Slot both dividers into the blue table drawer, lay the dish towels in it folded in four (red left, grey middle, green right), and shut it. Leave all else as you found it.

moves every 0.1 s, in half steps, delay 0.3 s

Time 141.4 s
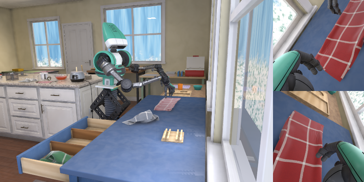C512 R570607704500600502557498582072t515503624i524590625m506590625r490540566l479539559e478574665 L569598781500600500438500578048t515485624i524422625m507422626r490460566l478461560e493557856

R501532521 L483496511500508500500
R500540508500494500500
R498528500 L500498500
hold
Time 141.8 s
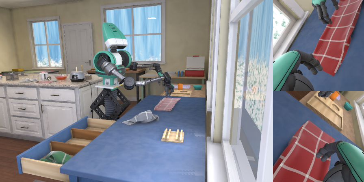C512 R570610713501600502533498594072t515503624i524590625m506590625r490540566l479539559e484571672 L563596786500600500447500585048t515485624i524422625m507422626r490460566l478461560e488551861

hold
R500500500
hold
R500502500
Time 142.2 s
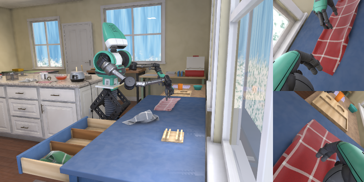C512 R570614713500600502532498595072t515503624i524590625m506590625r490540566l479539559e484571672 L562596786500600500448500585048t515485624i524422625m507422626r490460566l478461560e488551861

R502512500
R502526500
R504532501500502500500
R504534501
R504532501
